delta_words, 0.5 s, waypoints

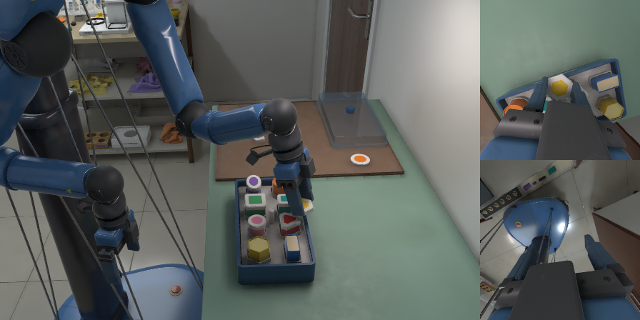R -290 782 750, 0 100 0, -23 0 -97, 94. L 124 688 832, 25 96 -12, -46 0 -89, 47. Base. Camera 793, -2 56 83, 100 3 0

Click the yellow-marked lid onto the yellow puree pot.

R right 0 L left 83 up 6 near 86 cw 1 close 10 B500500500
